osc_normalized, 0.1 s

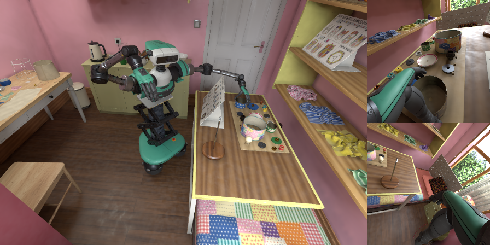R 449 -361 1226, 0 0 -100, 100 0 0, 96, tips 15 -12 123, 21 106 124, 4 106 125, -13 107 122, -28 104 102. L 552 547 835, 1 -43 -90, -99 11 -7, 96, tips 12 20 119, 21 -117 117, 4 -113 121, -13 -114 118, -28 -115 94. Base. Camera 1133 -804 1705, -53 55 -64, 70 71 3

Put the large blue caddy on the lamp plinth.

[0.000, 0.000, 0.000, 0.000, 0.000, 0.000, -1.00, 0.000, 0.000, 0.000, 0.000, 0.000, 0.000, 0.000, 0.000, 0.000, 0.000, 0.000, 0.000, 0.000, 0.000, 0.000, 0.000, 0.000, 0.000, 0.000, 0.000, 0.000, -1.00, -0.024, -0.005, 0.005, 0.000, 0.000, 0.000, 0.000, 0.020, 0.001, -0.003, 0.020, 0.004, 0.000, 0.000, 0.000, 0.000, 0.000, 0.000]
